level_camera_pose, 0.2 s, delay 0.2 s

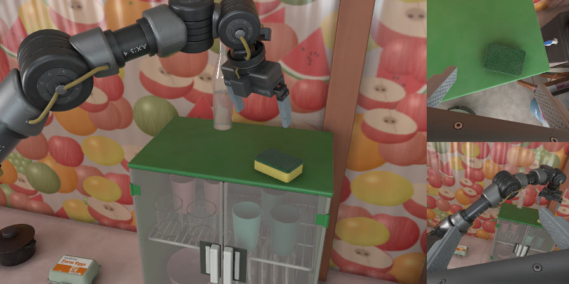R -338 124 197, 14 7 99, 92 -38 -11, 110. L 98 288 712, 27 92 29, 73 0 -69, 110. Camera 442, 0 45 89, 100 1 0
R416531299514507599592462489110 L524572428527592529573500431110

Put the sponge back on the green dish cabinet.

done
